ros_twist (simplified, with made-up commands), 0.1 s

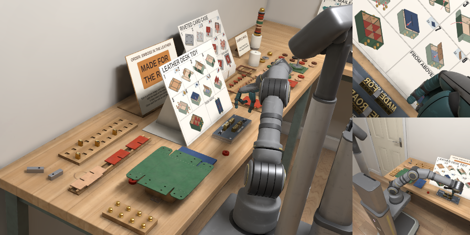R 301 -463 92, 0 0 -100, 100 0 0, 26, tips 13 14 106, 13 67 107, 5 37 75. Base. Camera -196 1185 887, 38 -80 -46, -87 -48 12

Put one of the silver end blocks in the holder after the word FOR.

twist: {linear: {x: 0.004, y: 0.001, z: 0.004}, angular: {x: 0.00, y: 0.00, z: 0.00}}
gripper: {position: 0.078}
thumb: {thumb_x: 0.000, thumb_y: -0.038, thumb_z: -0.013}
index: {index_x: 0.011, index_y: 0.045, index_z: -0.013}
middle: {middle_x: 0.000, middle_y: 0.126, middle_z: 0.031}
cmd_vel: {linear: {x: 0.000, y: 0.000}, angular: {z: 0.00}}
